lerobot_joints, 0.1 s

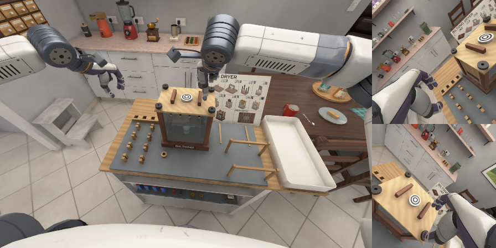R joints 104 23 -89 103 67 -84 72, 558 -10 385, 1 -6 -100, 99 15 0, 65, tips 15 7 125, 24 87 125, 7 86 126, -10 40 66, -21 39 60. L joints 123 71 -116 111 82 -59 33, 547 328 364, 0 0 -100, -99 17 0, 39, tips 15 -20 124, 23 -74 125, 6 -74 125, -10 -40 66, -21 -39 59. Torso joints 865. Base. Head 6 50. Camera 127 8 692, 64 7 -76, 11 -99 0
{"right_j1.pos": 103.5, "right_j2.pos": 22.9, "right_j3.pos": -89.5, "right_j4.pos": 102.8, "right_j5.pos": 67.3, "right_j6.pos": -84.3, "right_j7.pos": 71.5, "right_grip.pos": 68, "right_thumb_x.pos": 14.5, "right_thumb_y.pos": 6.5, "right_thumb_z.pos": 124.6, "right_index_x.pos": 24.1, "right_index_y.pos": 86.8, "right_index_z.pos": 125.4, "right_middle_x.pos": 6.5, "right_middle_y.pos": 86.4, "right_middle_z.pos": 125.7, "right_ring_x.pos": -10.2, "right_ring_y.pos": 40.4, "right_ring_z.pos": 66.0, "right_little_x.pos": -21.5, "right_little_y.pos": 39.1, "right_little_z.pos": 59.6, "left_j1.pos": 123.0, "left_j2.pos": 71.2, "left_j3.pos": -116.1, "left_j4.pos": 111.2, "left_j5.pos": 82.2, "left_j6.pos": -59.0, "left_j7.pos": 33.0, "left_grip.pos": 40, "left_thumb_x.pos": 15.2, "left_thumb_y.pos": -20.0, "left_thumb_z.pos": 124.1, "left_index_x.pos": 23.3, "left_index_y.pos": -73.6, "left_index_z.pos": 125.3, "left_middle_x.pos": 6.3, "left_middle_y.pos": -73.9, "left_middle_z.pos": 125.1, "left_ring_x.pos": -10.0, "left_ring_y.pos": -40.1, "left_ring_z.pos": 66.4, "left_little_x.pos": -21.2, "left_little_y.pos": -39.5, "left_little_z.pos": 59.0, "t1.pos": 864.6, "forward.pos": 0.0, "left.pos": 0.0, "turn_left.pos": 0.0, "pan.pos": 6.1, "tilt.pos": 49.7}

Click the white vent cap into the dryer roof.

{"right_j1.pos": 103.1, "right_j2.pos": 35.0, "right_j3.pos": -87.5, "right_j4.pos": 114.9, "right_j5.pos": 69.8, "right_j6.pos": -81.0, "right_j7.pos": 67.0, "right_grip.pos": 68, "right_thumb_x.pos": 14.6, "right_thumb_y.pos": 6.6, "right_thumb_z.pos": 124.6, "right_index_x.pos": 24.1, "right_index_y.pos": 86.8, "right_index_z.pos": 125.4, "right_middle_x.pos": 6.5, "right_middle_y.pos": 86.2, "right_middle_z.pos": 125.7, "right_ring_x.pos": -10.3, "right_ring_y.pos": 40.3, "right_ring_z.pos": 65.5, "right_little_x.pos": -20.6, "right_little_y.pos": 39.5, "right_little_z.pos": 58.9, "left_j1.pos": 123.0, "left_j2.pos": 71.3, "left_j3.pos": -116.2, "left_j4.pos": 111.2, "left_j5.pos": 82.2, "left_j6.pos": -58.9, "left_j7.pos": 33.0, "left_grip.pos": 40, "left_thumb_x.pos": 15.4, "left_thumb_y.pos": -19.9, "left_thumb_z.pos": 124.1, "left_index_x.pos": 23.8, "left_index_y.pos": -74.0, "left_index_z.pos": 125.5, "left_middle_x.pos": 6.2, "left_middle_y.pos": -74.2, "left_middle_z.pos": 125.1, "left_ring_x.pos": -10.2, "left_ring_y.pos": -39.5, "left_ring_z.pos": 66.2, "left_little_x.pos": -21.0, "left_little_y.pos": -39.4, "left_little_z.pos": 59.1, "t1.pos": 865.1, "forward.pos": 0.0, "left.pos": 0.0, "turn_left.pos": 0.0, "pan.pos": 6.2, "tilt.pos": 49.6}
